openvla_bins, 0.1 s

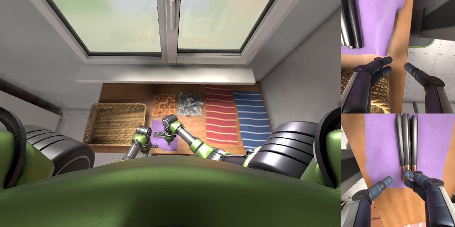R -8 184 961, 0 31 95, 7 -95 31, 24, tips 0 -21 145, 12 21 146, -12 21 146. L -164 260 940, 0 37 93, -7 93 -37, 26, tips 0 22 145, 12 -21 147, -12 -21 147. Base. Head 0 69. Camera 1027, 0 -36 -93

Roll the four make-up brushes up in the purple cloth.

134 139 126 125 128 128 48 128 126 129 128 128 129 128 129 129 130 125 130 128 128 128 53 128 128 128 128 128 128 128 128 128 128 128 128 128 128
